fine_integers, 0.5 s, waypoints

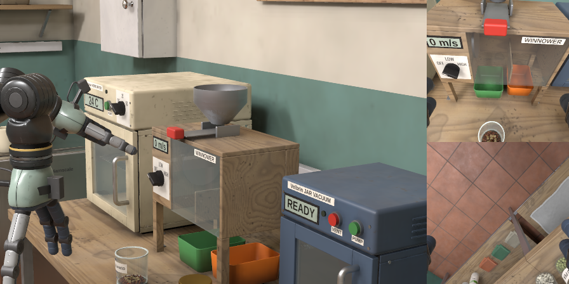R 682 -170 1082, 0 0 -100, 0 100 0, 126, tips 0 -75 146, 12 74 147, -12 74 147. L 617 282 1167, 61 60 -51, 70 -71 0, 126, tips 0 75 145, 12 -74 146, -12 -74 147. Camera 1187 -1049 1465, -26 95 -20, 96 26 0
68230,-17034,108170,-4,-31410,1,12610,0,-7487,14559,1152,7361,14675,-1152,7361,14675,61733,28230,116745,-22664,-9288,-12840,12610,0,7473,14537,1152,-7437,14643,-1152,-7376,14675

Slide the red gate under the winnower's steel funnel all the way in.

done
